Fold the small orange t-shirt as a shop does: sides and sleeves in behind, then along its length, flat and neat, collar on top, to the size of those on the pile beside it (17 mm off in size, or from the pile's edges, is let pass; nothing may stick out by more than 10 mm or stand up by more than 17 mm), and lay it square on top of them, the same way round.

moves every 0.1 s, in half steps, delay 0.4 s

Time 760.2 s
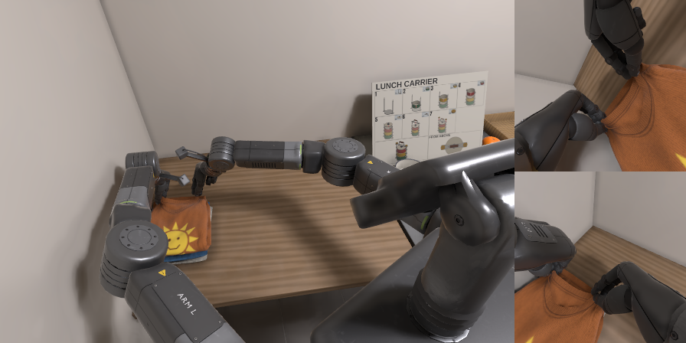C544 R446670410466589471474520594000t516544623i525552626m505549624r490541561l479540555e549621386 L417672405470594485490481402000t514459625i524449626m508452626r490457556l478458551e447606315

R502488503 L501496502
R503490505 L501496502
R503490505 L501496502
R504492502 L501496502
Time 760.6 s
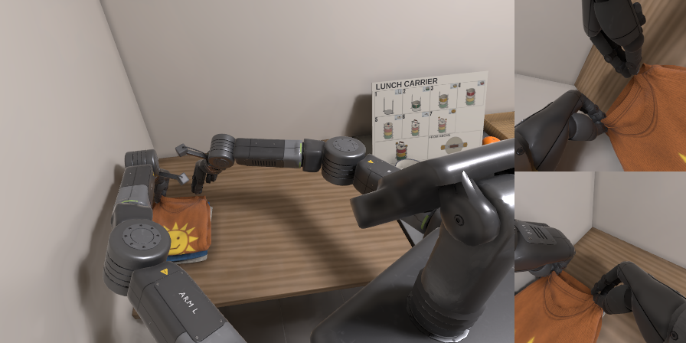C544 R447668410466589471474520594000t516544623i525552626m505549624r490541561l479540555e549620386 L416671405470594485490481402000t514459625i524449626m508452626r490457556l478458551e447606316

R504492502m501500500
R503494501i499498499 L503496501
hold
hold
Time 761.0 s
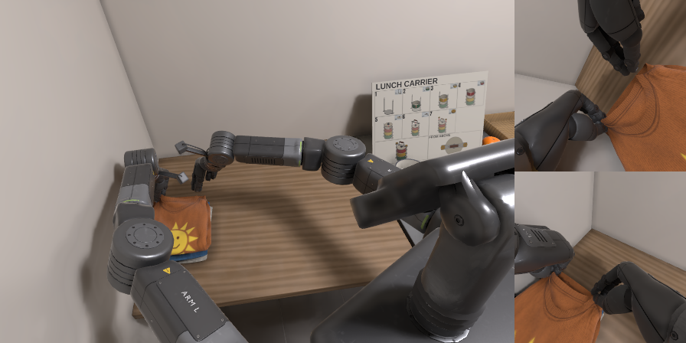C544 R447667412466589471474520594000t516544623i525552626m505549624r490541561l479540555e549620386 L416671406470594485490481402000t514459625i524449626m508452626r490457556l478458551e448607317

Rt500502499
hold
Lt503481492i497509496m498507495r500500501
Lt502498498i500494501m499494499r500502503l501502502
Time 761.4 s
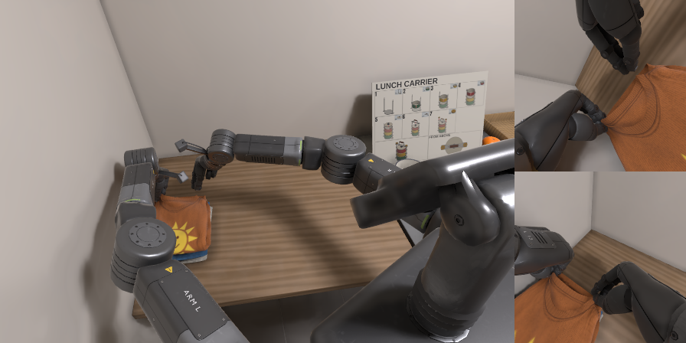C544 R447666412466589471474520594000t516544623i525552626m506549625r490541561l479540555e548619386 L416671407470594485490481402000t514459625i524449626m508452626r490457556l478458551e449607318

Lt501518499i500480500m500478500r500501505l500501504
Lt501525500i501476500m500476501r500502505l500502505
Lt500525500i500480499m499478500r500501504l500501504
Rm499500500 Lt500513500r500500502l500500502
Lr500500502l501500502
Lr500500502
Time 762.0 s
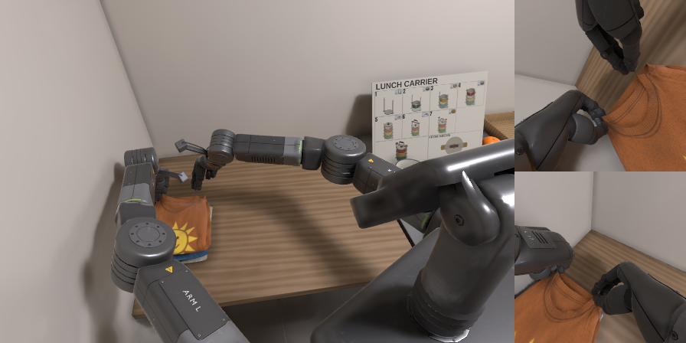C544 R447666412466589471474520594000t516544623i525552626m506549625r490541561l479540555e548619386 L416671407470594485490481402012t515466624i524438627m508440625r490459560l478460554e449607318

Lt500499500m500499500l500500502
Lr500500502l500500502
hold
R503496501m501500500 L502496499
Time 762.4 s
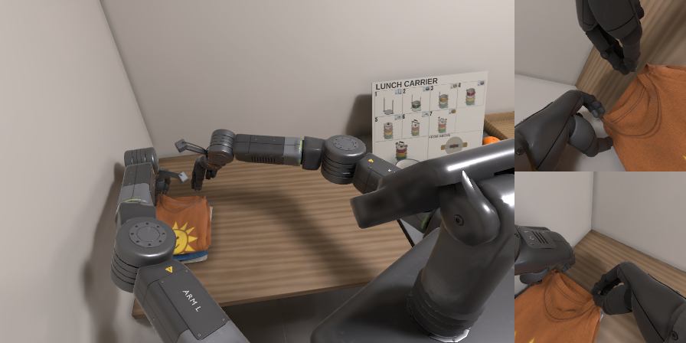C544 R447666412466589471474520594000t516544623i525552626m505549625r490541561l479540555e548619386 L416671407470594485490481402046t515484625i524423626m507423625r490459564l479461558e449607318

hold
R503494501 L503496501
hold
R502494499 L504494500
R503494501 L504494500503500501500
R503494501 L504494502506500501500
